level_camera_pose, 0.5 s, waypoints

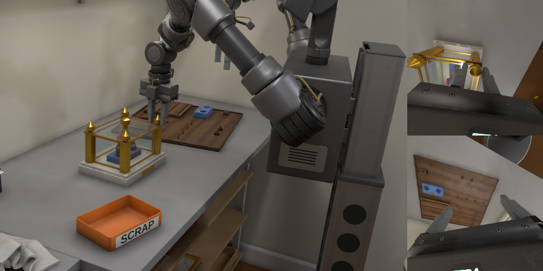R 93 340 1653, 0 100 0, 23 0 -97, 110. L -102 481 1393, 0 100 0, 86 0 -50, 33. Base. Camera 1423, 3 35 94, 100 -8 0
R523585663500600500523500403110 L475620598500600500586500450033 B500500500

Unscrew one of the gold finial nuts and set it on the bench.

L475620598500600501596500529019
